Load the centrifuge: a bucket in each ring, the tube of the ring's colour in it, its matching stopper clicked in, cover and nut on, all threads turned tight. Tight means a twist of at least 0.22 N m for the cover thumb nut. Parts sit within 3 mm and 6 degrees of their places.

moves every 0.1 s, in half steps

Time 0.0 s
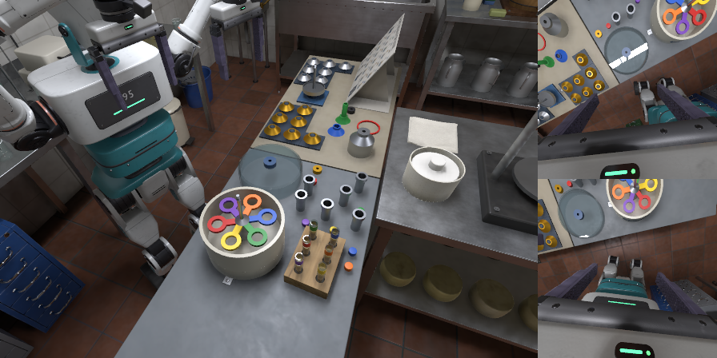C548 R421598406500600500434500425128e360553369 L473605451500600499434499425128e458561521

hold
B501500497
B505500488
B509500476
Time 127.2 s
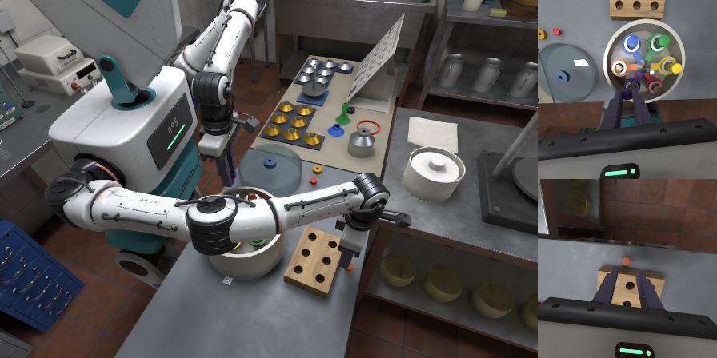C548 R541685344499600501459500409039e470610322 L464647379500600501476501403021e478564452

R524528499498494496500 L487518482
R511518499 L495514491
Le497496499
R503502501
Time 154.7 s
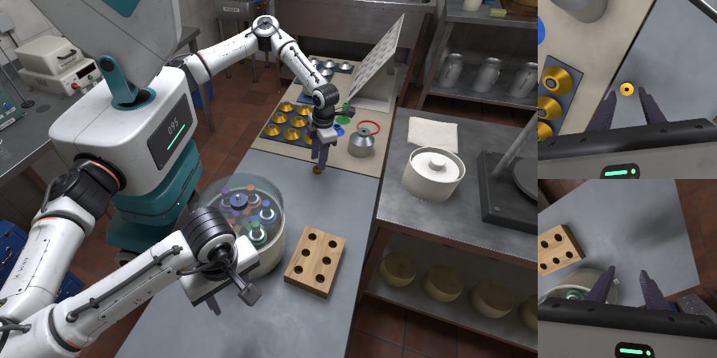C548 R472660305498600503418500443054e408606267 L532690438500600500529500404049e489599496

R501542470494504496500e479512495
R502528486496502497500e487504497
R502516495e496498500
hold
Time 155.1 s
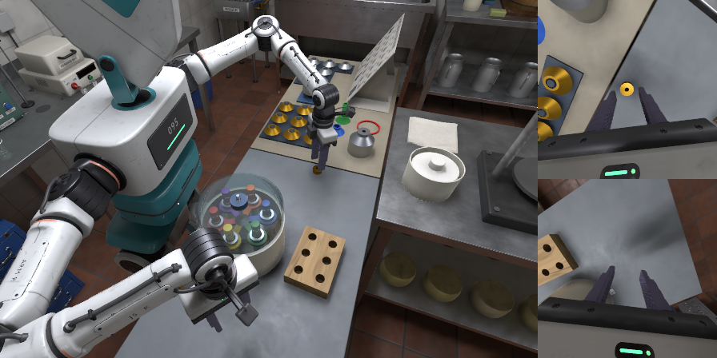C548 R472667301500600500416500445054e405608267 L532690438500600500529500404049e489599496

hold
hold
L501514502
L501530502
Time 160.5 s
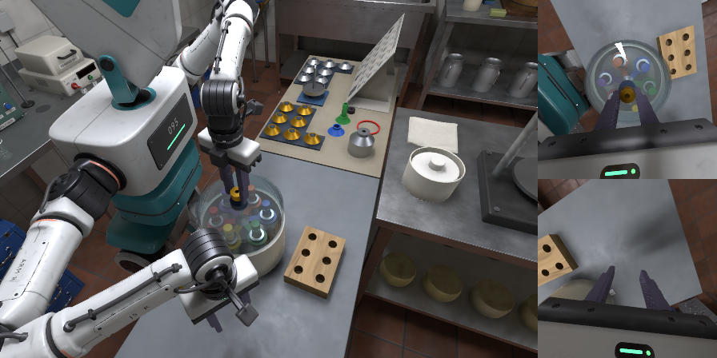C548 R472667301500600500416500445054e405607267 L472642365499600500584501446033e475564439

L500512500
L500510500
L500506500
hold
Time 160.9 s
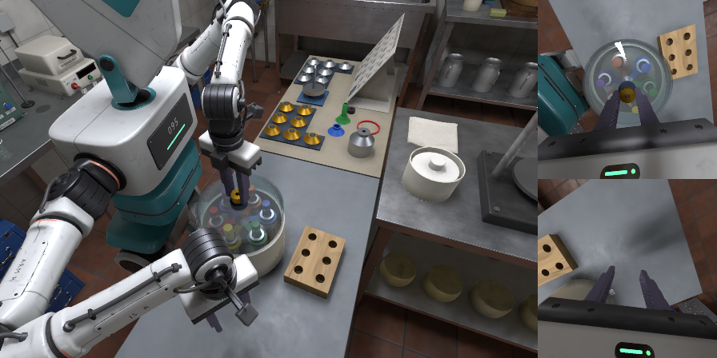C548 R472667301500600500416500445054e405607267 L472644364499600500584501446033e476565439

hold
L500502500500546500500
L500502500500594500500e523526502
L500502500500608500500
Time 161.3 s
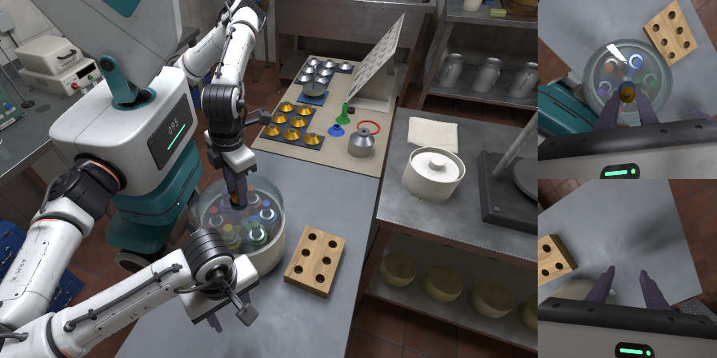C548 R472667301500600500416500445054e405608267 L472644364500600500552500414033e478568439

L500502500500610500500
R500500500 L500502500498610501500e526532503
L500502500498610501500
L500502500498610501500
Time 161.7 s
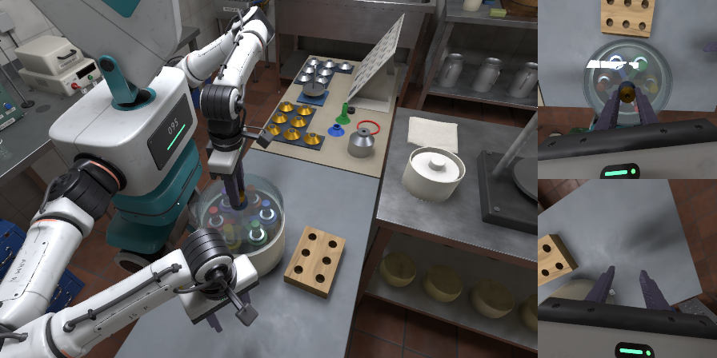C548 R472667301500600500416500445054e405608267 L472644365500600500471500404033e484575439

L500502500498610501500e520530499
L500502500498610501500
L500502500498610501500
L500502500499610503500e514528497
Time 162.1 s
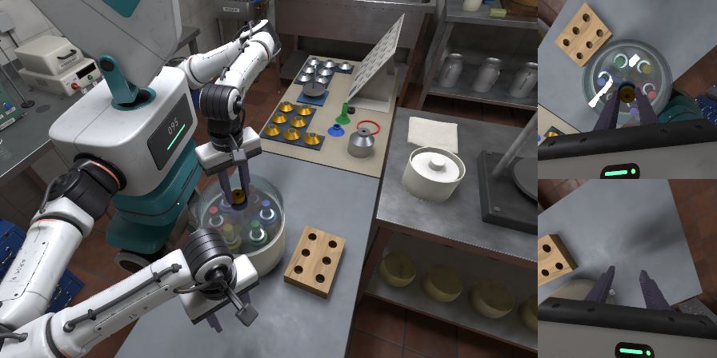C548 R472667301500600500416500445054e405608267 L472644365500600500410500457033e488582438

L500502500501610502500
L500502500500610500500
L500502500499610503500e512528496
L500502500499610503500
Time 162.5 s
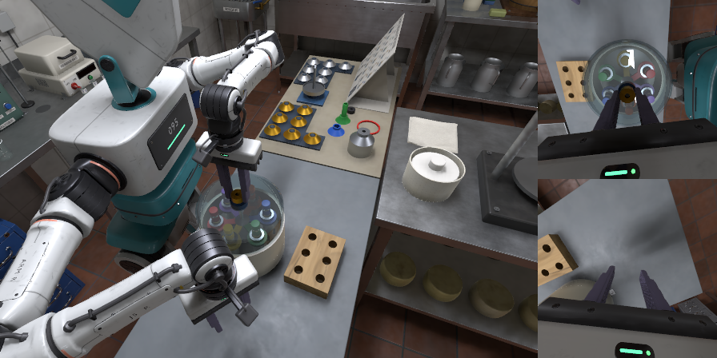C548 R472667301500600500416500445054e405608267 L472644365500600500408500539033e490587437

L500502500500610500500
L500502500500608500500e508524494
L500502500501608502500
L500502500501608502500e502506499
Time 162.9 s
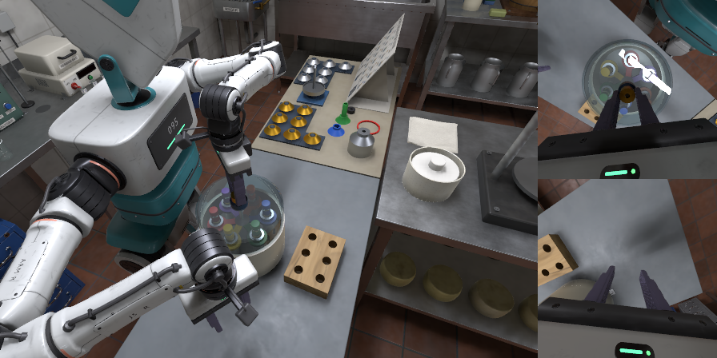C548 R472667301500600500416500445054e405607267 L472645365500600500467500594033e492593435

L500502500499608503500e500496504
L500502500500610500500
L500502500500610500500e500502500
L500502500501608502500e498496501
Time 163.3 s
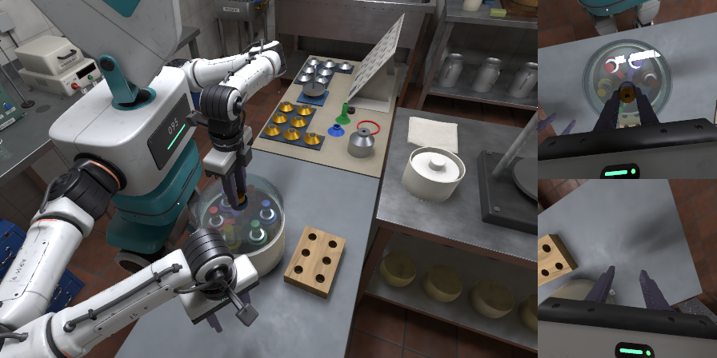C548 R472667301500600500416500445054e405607267 L472645365500600500539500592033e492593436

L500502500500608500500
L500502500498610501500e501500502
L500502500501602502500e497490504
L500502500500562500500
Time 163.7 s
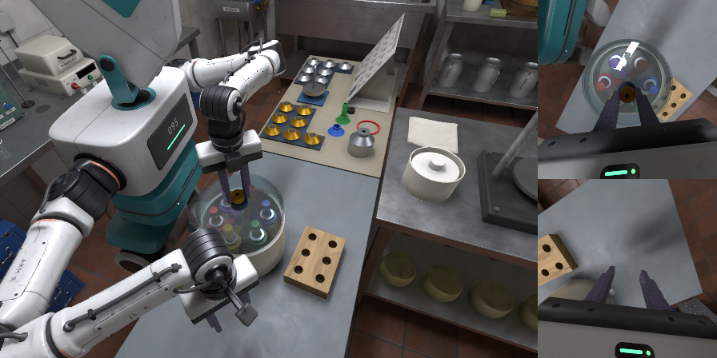C548 R472667301500600500416500445054e405608267 L472645364500600500595500530033e491592436

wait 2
L500502500500500500500
hold
L500502500500500500510
L500502500500500500508
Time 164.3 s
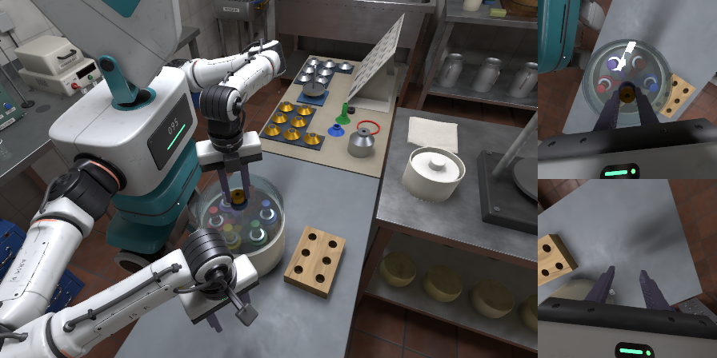C548 R472667301500600500416500445054e405608267 L472645364500600500597500526033e491592436

hold
hold
L500500500500492500500
L500498500500452500500
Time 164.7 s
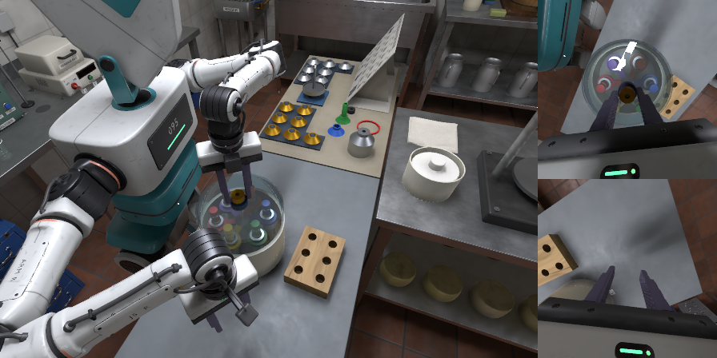C548 R472667301500600500416500445054e405608267 L472645365500600500596500528041e491593436

L500498500500412500500e495478507
L500498500500394500500
L500498500500392500500
L501500502500392500500e491474509
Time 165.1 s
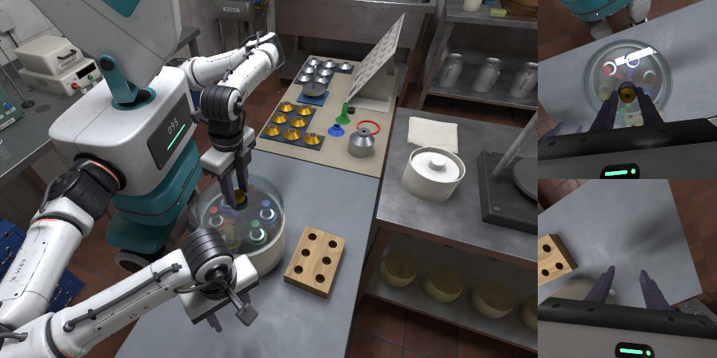C548 R472667301500600500416500445054e405607267 L472645365499600500542500591041e490588437

L500500500500390500500
L500500500500390500500e489472505
L500500500500392500500
L500500500500392500500e487472505
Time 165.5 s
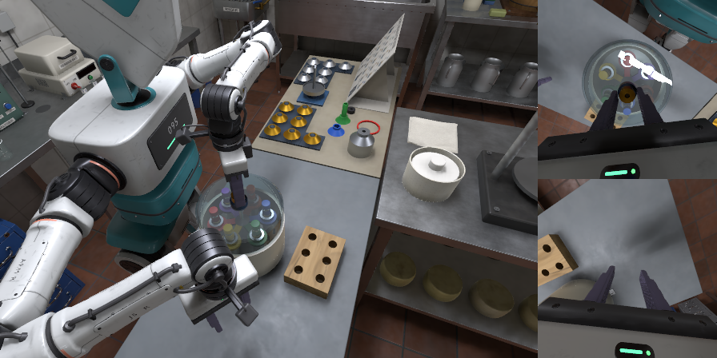C548 R472667301500600500416500445054e405607267 L472645365499600500460500592041e488582438

L500500500502392499500
L500498500502392499500e481470503
L500500500500392500500
L500500500500392500500e479468504
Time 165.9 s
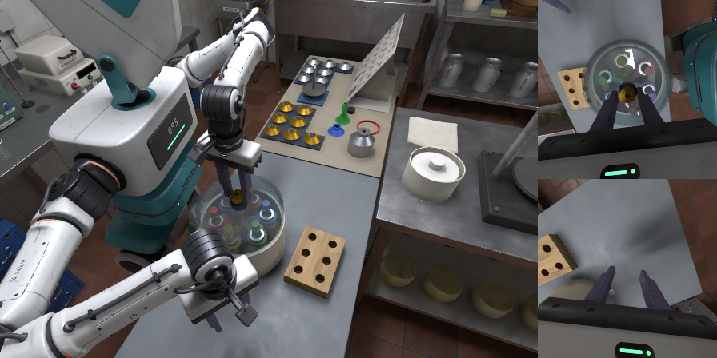C548 R472667301500600500416500445054e405608267 L472645365500600500405500532041e484576439

L500500500500392500500
L500500500500390500500e476468501
L498500501500390500500
L500498500500392500500e470468499
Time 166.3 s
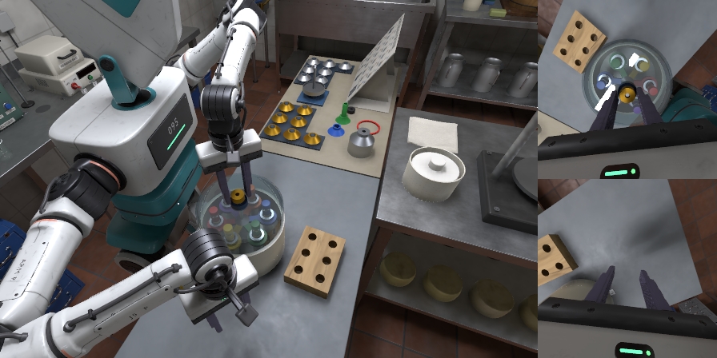C548 R472667301500600500416500445054e405607267 L472645365500600500413500451041e479568439

L500500500500392500500
L500500500500392500500e466468495
L500500500501392502500
L500498500500392500500e482484496
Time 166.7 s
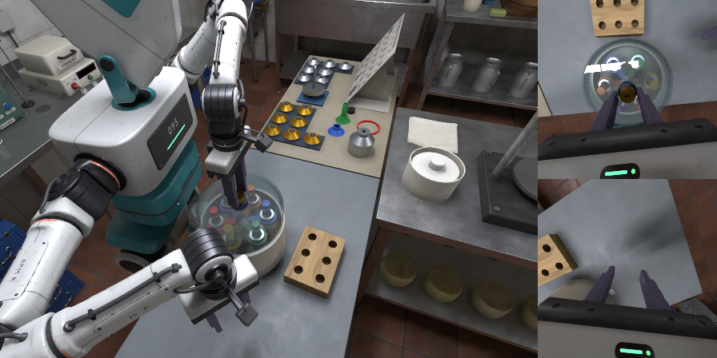C548 R472667301500600500416500445054e405608267 L472645365499600500478500402041e472562438

L500500500500392500500e496496500
L500500500500392500500e500500500
L500500500500392500500e497498499
L500500500500392500500e495496498
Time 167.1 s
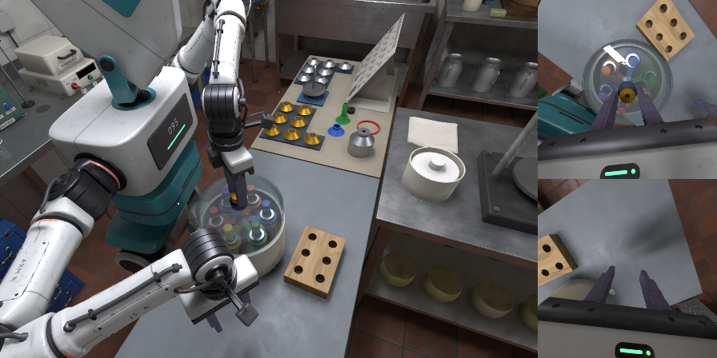C548 R472667301500600500416500445054e405607267 L472645365499600500558500418041e471561438

L500500500502400499500
L500500500500438500500
L500500500500478500500
hold
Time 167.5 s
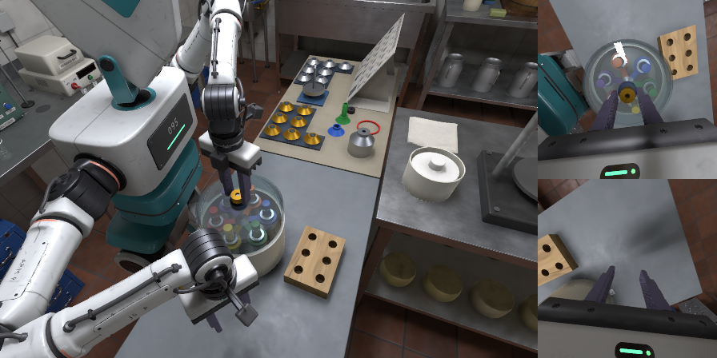C548 R472667301500600500416500445054e405608267 L472645365499600500584501446041e468559437

L500500500500502500479
hold
hold
hold
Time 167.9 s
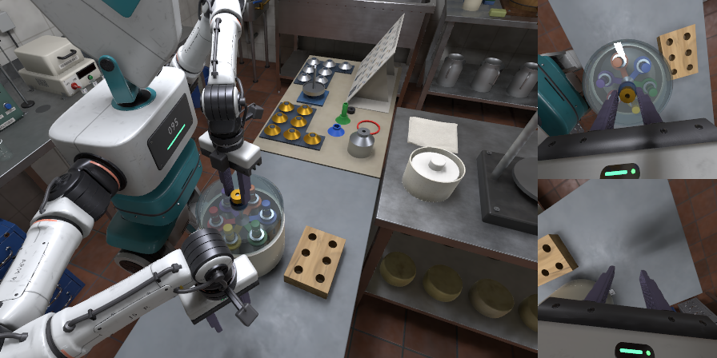C548 R472667301500600500416500445054e405608267 L472645365500600500584500445034e468559438

hold
hold
L500500500500506500500
L500500500500546500500
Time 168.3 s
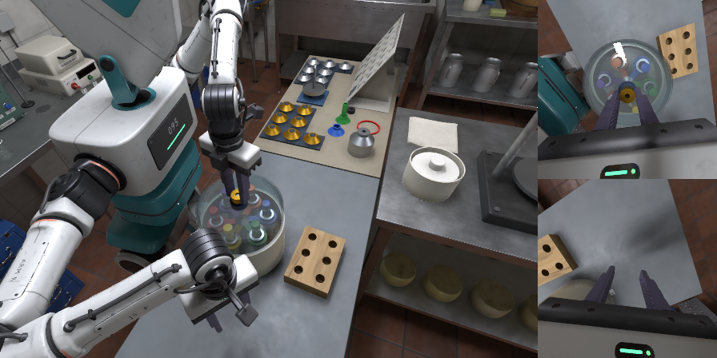C548 R472667301500600500416500445054e405608267 L472645365500600500583500444033e468559438

L500502500500588500500
L500502500498606501500e535528507
L500502500498608501500
L500502500500608500500
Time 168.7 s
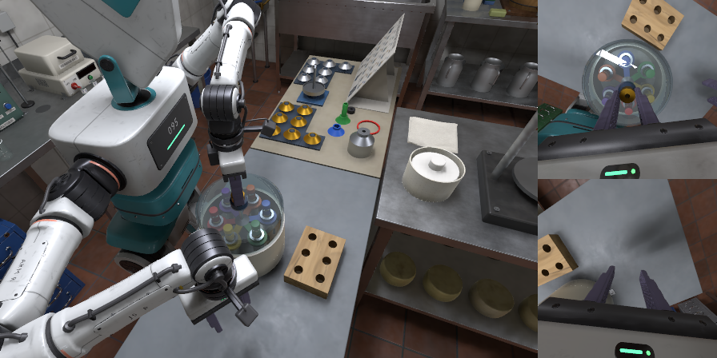C548 R472667301500600500416500445054e405607267 L472645365500600500512500401033e476565439

L500502500500608500500e530532503
L500502500498608501500
L500502500498610501500e525532501
L500502500498610501500
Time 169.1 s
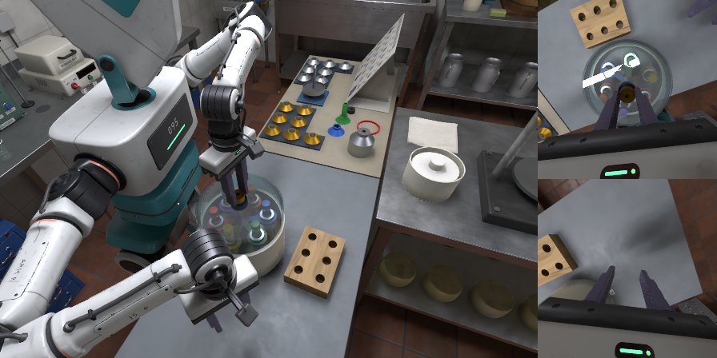C548 R472667301500600500416500445054e405607267 L472645364500600500434500425033e482572439

L500502500499608503500
L500502500499608503500e520530499
L500502500498608501500
L500502500498608501500
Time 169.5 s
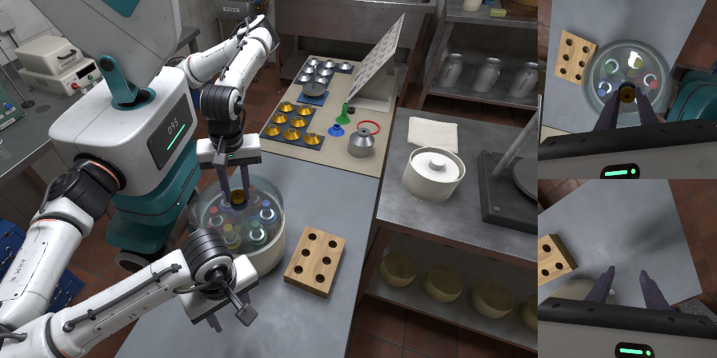C548 R472667301500600500416500445054e405608267 L472645364500600500400500498033e486579438

L501502502501610502500e516530496
L501502502500610500500
L501502502500608500500
L501502502501608502500e509526495
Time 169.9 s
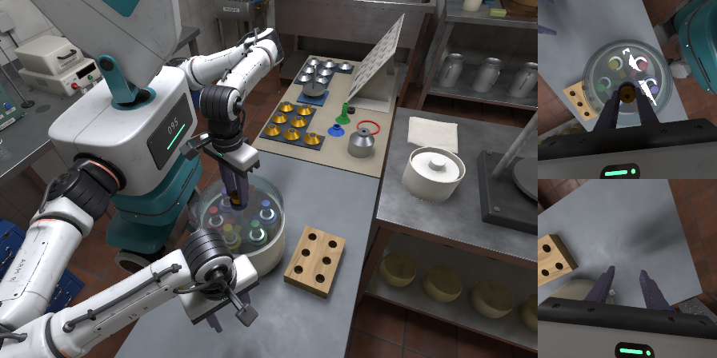C548 R472667301500600500416500445054e405607267 L472645364500600500431500573033e490586437

L500502500501608502500
L500502500500608500500
L500502500500610500500e507522496
L500502500501610502500
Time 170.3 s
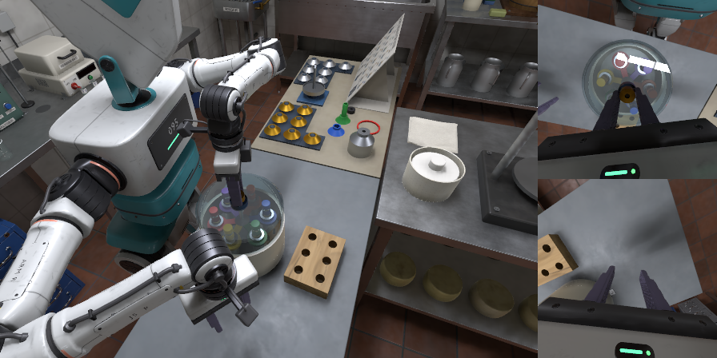C548 R472667301500600500416500445054e405608267 L472645365500600500509500600033e491591436

L500502500500608500500e505520493
L500502500500608500500e501498502
L500502500501608502500e499494503
L500502500500608500500
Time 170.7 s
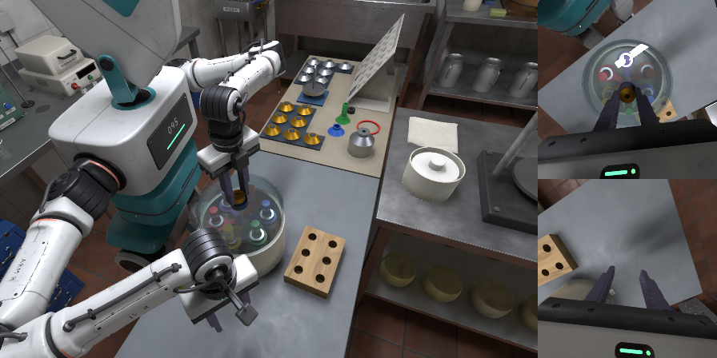C548 R472667301500600500416500445054e405607267 L472645365500600500579500561033e492593436

L500502500500602500500
L500502500501564502500
hold
hold
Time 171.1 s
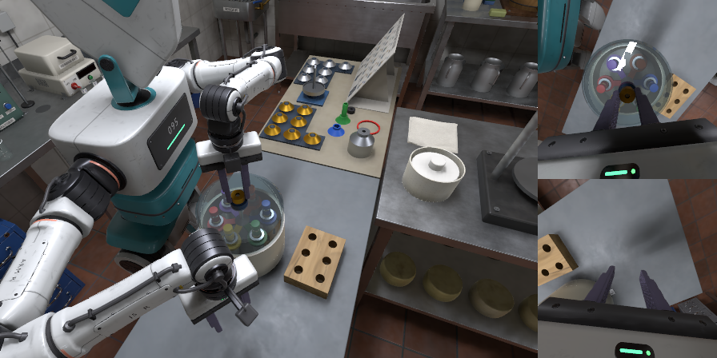C548 R472667301500600500416500445054e405607267 L472645365500600500596500527033e492596435

L500502500500500500500
Le499494503
hold
hold
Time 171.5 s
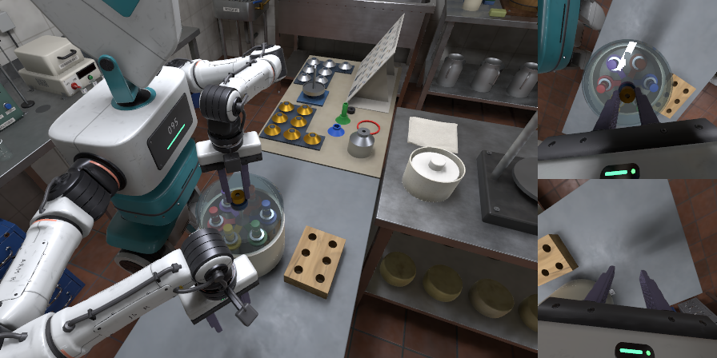C548 R472667301500600500416500445054e405607267 L472645365500600500596500526033e492595435

L500502500500500500510
L500502500500500500508
hold
hold
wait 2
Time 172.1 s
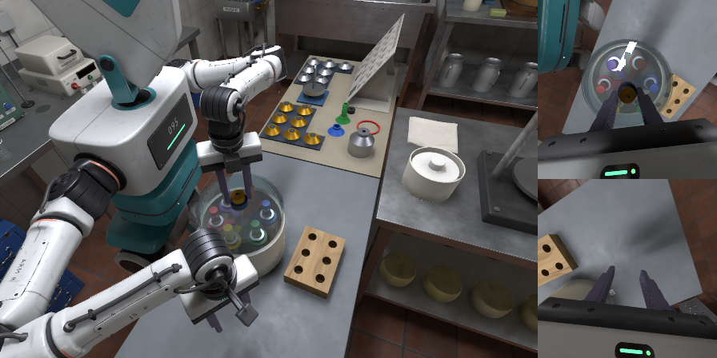C548 R472667301500600500416500445054e405607267 L472645365500600500596500526041e492595435

L500498500500492500500
L500498500500454500500
L500500500500412500500
L500500500500394500500e495478507
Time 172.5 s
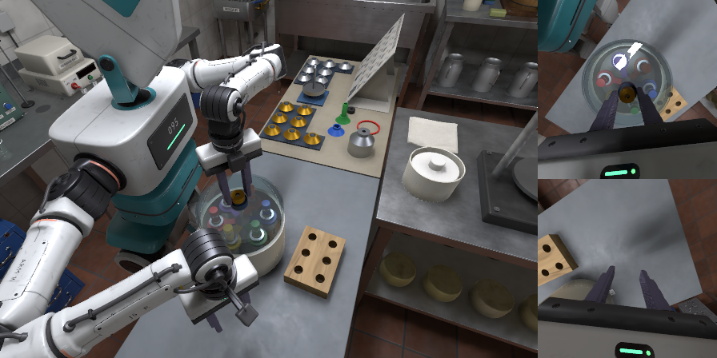C548 R472667301500600500416500445054e405607267 L472645365500600500582500558041e492594435

L500500500500392500500
L500498500500392500500e493476508
L500500500500390500500
L500500500500390500500e492474506
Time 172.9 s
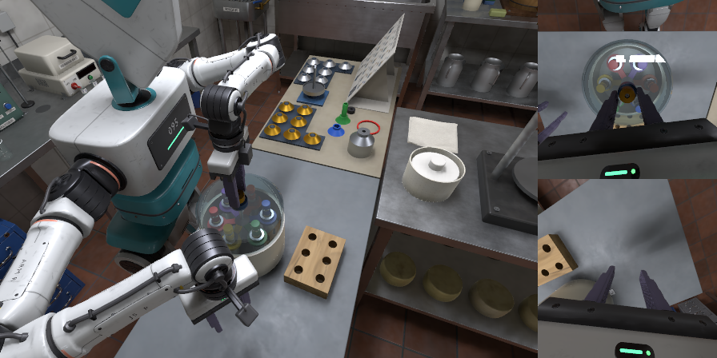C548 R472667301500600500416500445054e405608267 L472645365500600500511500599041e490589437

L500500500500392500500
L500500500500392500500e489472505
L500500500500392500500
L500500500502392499500
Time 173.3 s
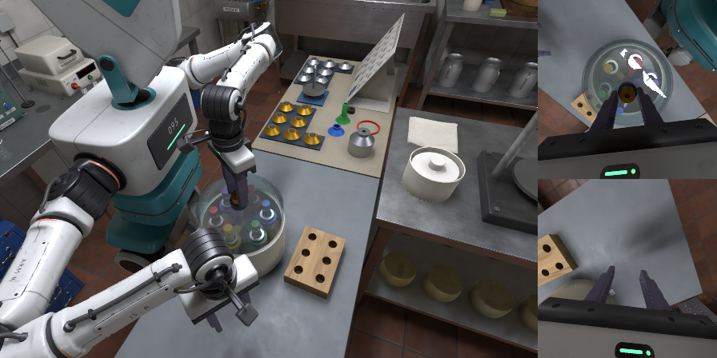C548 R472667301500600500416500445054e405607267 L472645365500600500442500582041e488583438

L500500500503392501500e483470502
L500500500500392500500
L500498500500390500500
L498498501500390500500e481470503
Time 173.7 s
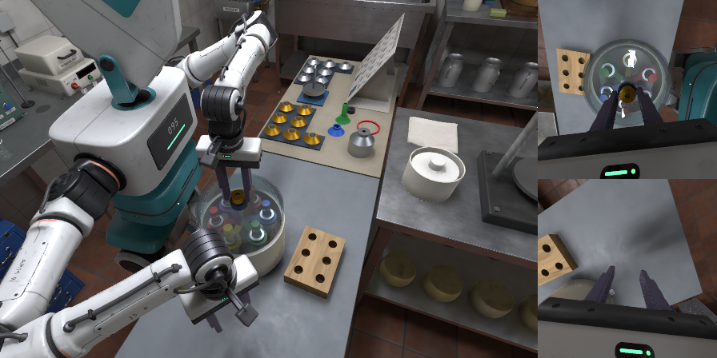C548 R472667301500600500416500445054e405607267 L472645365499600500400499501041e485577439

L500500500500392500500
L500500500500392500500e476466501
L500500500500392500500
L500500500500392500500e470466497
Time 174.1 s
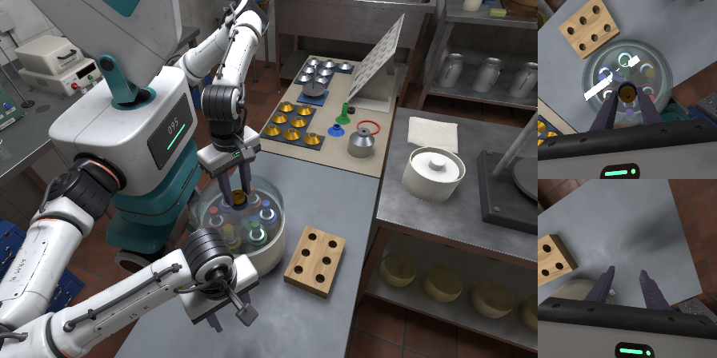C548 R472667301500600500416500445054e405607267 L472645365500600500432500427041e480569439

L500500500500392500500
L500500500500392500500
L500500500500392500500e465470493
L500500500500392500500e470476495
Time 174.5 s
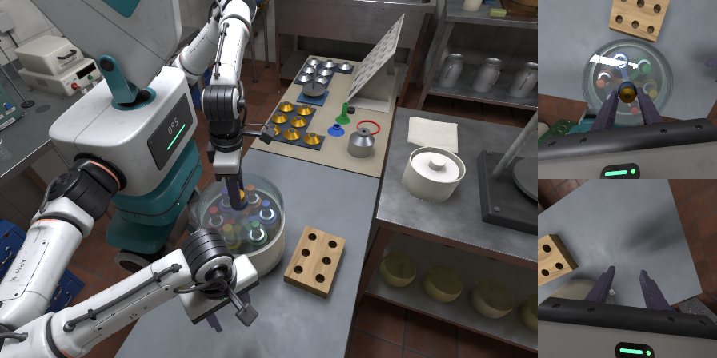C548 R472667301500600500416500445054e405608267 L472645365500600500509500400041e472562438

L500498500500392500500e492494497
L500500500501392502500
L500500500500398500500
L500500500500438500500
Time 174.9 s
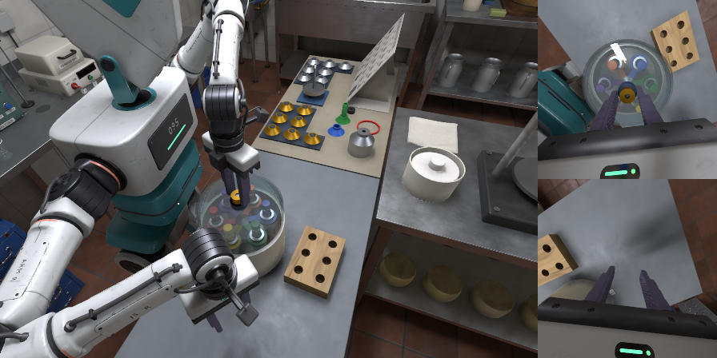C548 R472667301500600500416500445054e405608267 L472645365499600500579500438041e468559438

L500500500500480500500
hold
L500500500500500500479
hold
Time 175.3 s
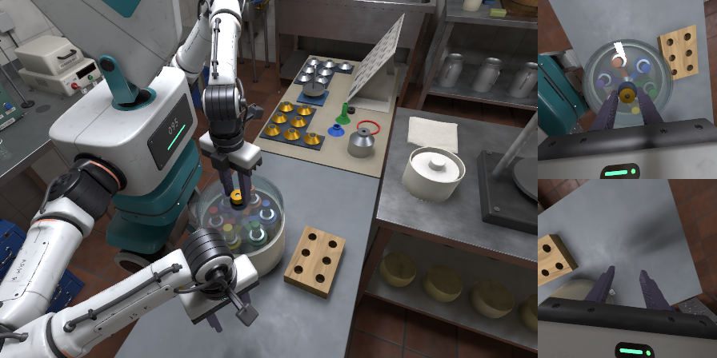C548 R472667301500600500416500445054e405608267 L472645365499600500584501446041e468559437

hold
hold
hold
hold
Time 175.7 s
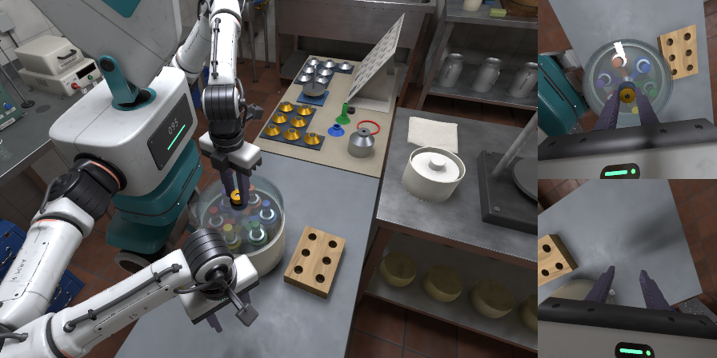C548 R472667301500600500416500445054e405608267 L472645365499600500584501446033e468559437

L500500500500508500500
L500500500500548500500
L500502500500588500500
L500502500500604500500e538530508
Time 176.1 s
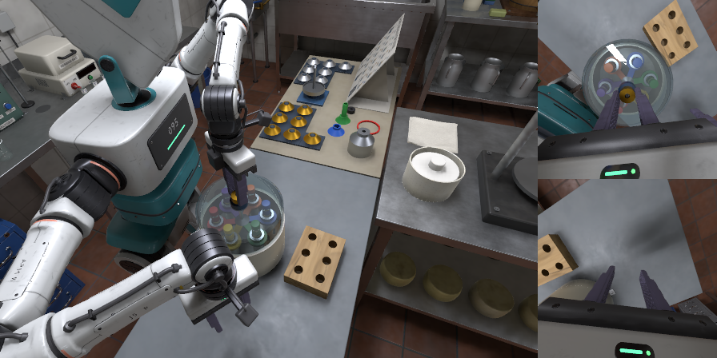C548 R472667301500600500416500445054e405608267 L472645365500600500552500414033e472562438

L500502500498608501500
L500502500498610501500e534532505
L500502500498608501500
L500502500498608501500
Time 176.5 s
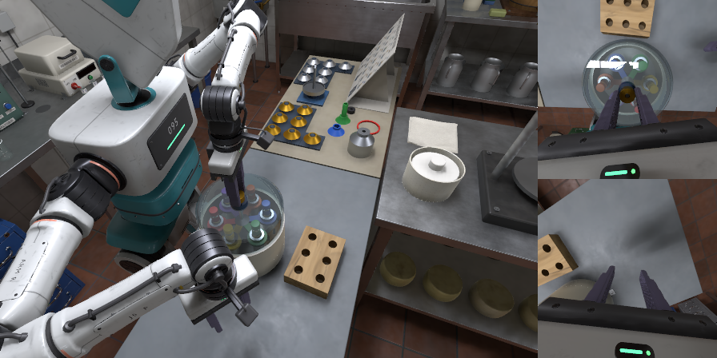C548 R472667301500600500416500445054e405607267 L472645364500600500471500404033e479569439

L500502500498608501500e525532501
L500502500498608501500
L500502500498610501500e522530500
L500502500499610503500
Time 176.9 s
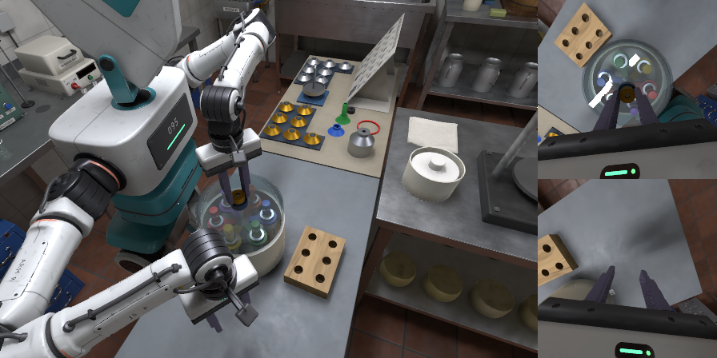C548 R472667301500600500416500445054e405607267 L472645364500600500409500458033e484576439

L500502500499608503500
L500502500499608503500e515530499
L500502500499608503500
L500502500500608500500
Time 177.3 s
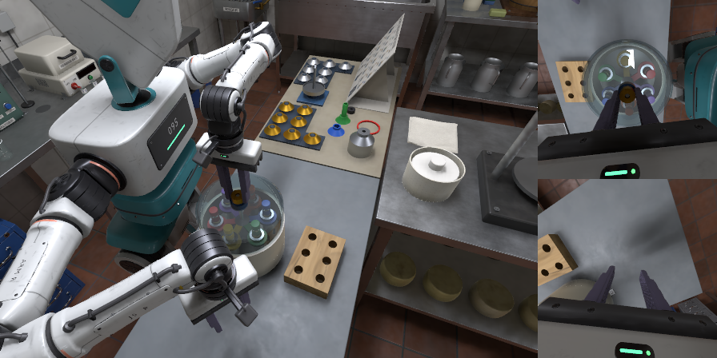C548 R472667301500600500416500445054e405608267 L472645364500600500408500538033e488583438

L500502500500608500500e512526496
L500502500499610503500
L500502500501610502500e510524497
L500502500500608500500
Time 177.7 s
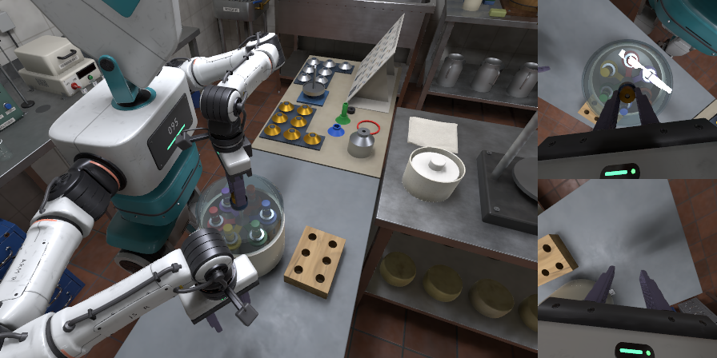C548 R472667301500600500416500445054e405607267 L472645365500600500467500594033e490589437

L500502500500608500500
L500502500500610500500e506522495
L500502500500610500500
L500502500501608502500e500500500
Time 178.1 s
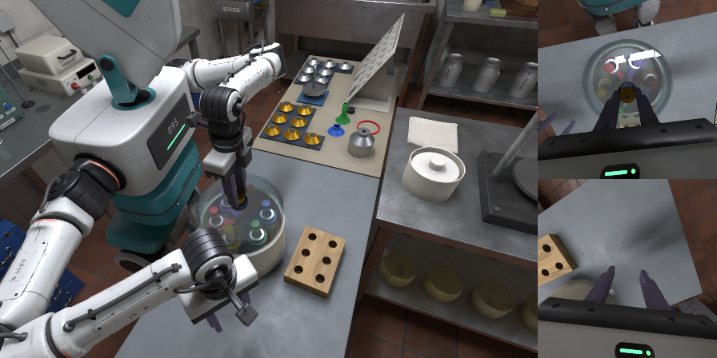C548 R472667301500600500416500445054e405607267 L472645365500600500548500588033e492594435

L500502500501608502500e499494503
L500502500500608500500
L500502500498602501500
L500502500498564501500e502508499
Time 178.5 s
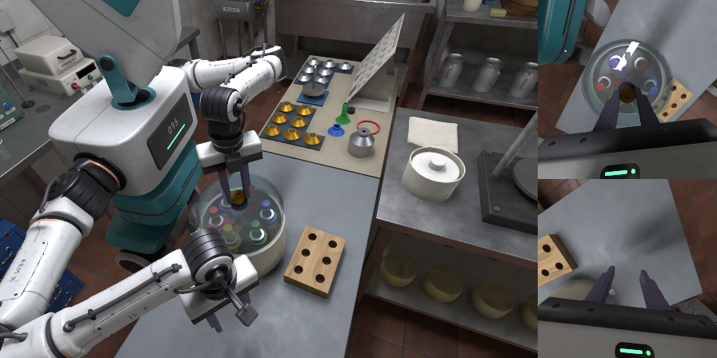C548 R472667301500600500416500445054e405607267 L472645365500600500595500530033e492595435

hold
hold
hold
L500502500500500500510
L500502500500500500508
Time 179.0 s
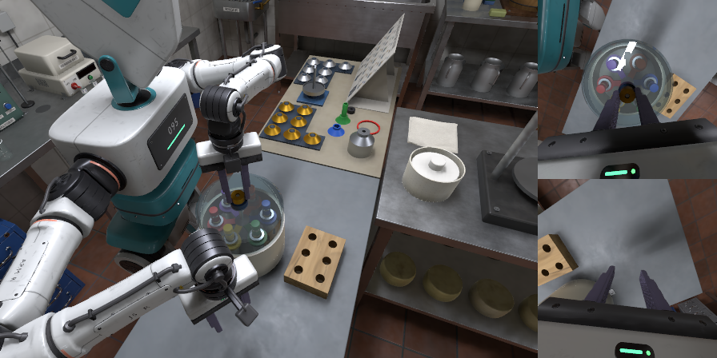C548 R472667301500600500416500445054e405608267 L472645365500600500597500526033e492595435

hold
hold
L500500500500492500500
L500498500500452500500
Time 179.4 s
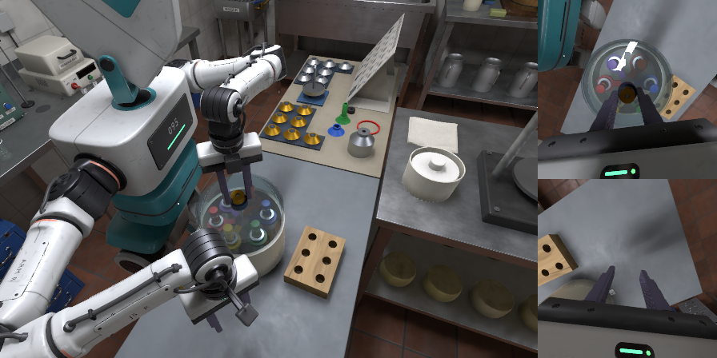C548 R472667301500600500416500445054e405608267 L472646365500600500594500533041e492595435

L500498500500412500500
L500498500500394500500e496482506
L500500500500392500500
L500500500500392500500e492474506
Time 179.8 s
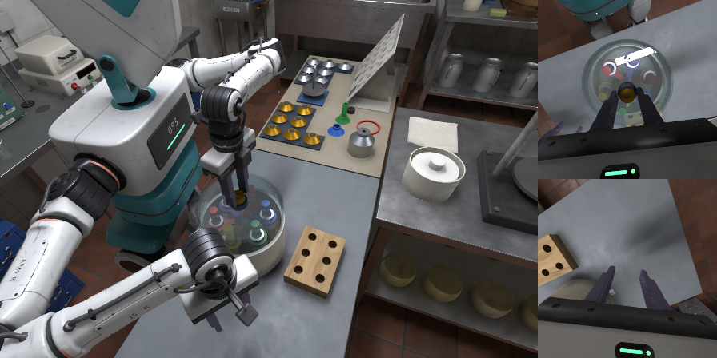C548 R472667301500600500416500445054e405607267 L472645365500600500551500586041e491592436

L500500500500390500500
L500498500500390500500e492474506
L500500500500392500500
L500500500500392500500e488472504
